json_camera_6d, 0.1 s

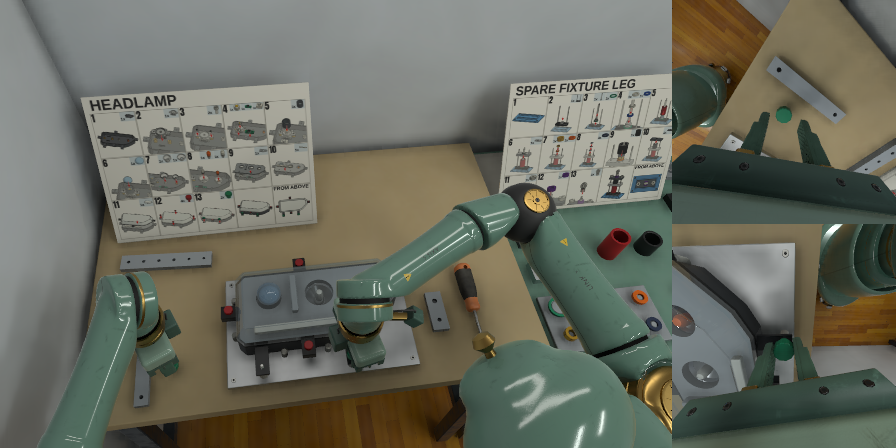R 31 223 868, -4 57 82, 34 78 -52, 25. L -295 227 851, -5 58 81, -54 -70 47, 40. Base. Camera 902, 4 -57 -82
{"right": {"position": [0.031, 0.223, 0.868], "rotation": [0.941, -0.257, 0.222, 0.337, 0.783, -0.522], "gripper": 0.025}, "left": {"position": [-0.295, 0.227, 0.851], "rotation": [-0.838, 0.422, -0.347, -0.544, -0.698, 0.465], "gripper": 0.040}, "base": [0.000, 0.000, 0.000]}

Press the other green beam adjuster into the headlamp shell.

{"right": {"position": [0.032, 0.223, 0.868], "rotation": [0.993, 0.111, -0.033, -0.110, 0.816, -0.567], "gripper": 0.014}, "left": {"position": [-0.294, 0.226, 0.851], "rotation": [-0.838, 0.422, -0.348, -0.544, -0.698, 0.465], "gripper": 0.040}, "base": [0.000, 0.000, 0.000]}
